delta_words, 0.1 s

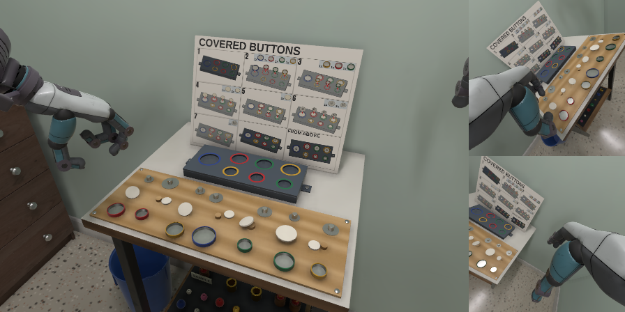R 272 160 307, 0 100 0, 34 0 94, 119, tips 21 -14 152, 30 130 154, 6 130 155. L -266 346 507, 0 100 0, -75 0 -67, 29, tips 24 -24 135, 25 -91 135, 8 -55 93. Camera 486, 0 55 83, 100 1 0

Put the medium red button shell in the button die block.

R right 0 L right 2 down 30 away 4 cw 5t500501501i500500500m500501500
